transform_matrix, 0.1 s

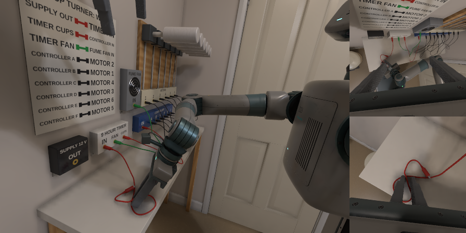R 549 150 18, 42 18 -89, 38 -93 -1, 18. L 594 165 514, 18 -49 -85, 0 -87 50, 128. Base. Camera 336 510 403, 31 -92 -25, -93 -34 10
right matrix: 0.824 0.377 0.422 0.549 0.334 -0.926 0.177 0.150 0.457 -0.005 -0.889 0.018; gripper: 0.018
left matrix: 0.984 0.003 0.176 0.594 0.091 -0.865 -0.493 0.165 0.151 0.501 -0.852 0.514; gripper: 0.128
base: 0.000 0.000 0.000

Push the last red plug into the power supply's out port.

right matrix: 0.824 0.378 0.422 0.550 0.334 -0.926 0.177 0.150 0.457 -0.005 -0.889 0.020
left matrix: 0.984 0.003 0.176 0.594 0.091 -0.865 -0.493 0.164 0.151 0.501 -0.852 0.514
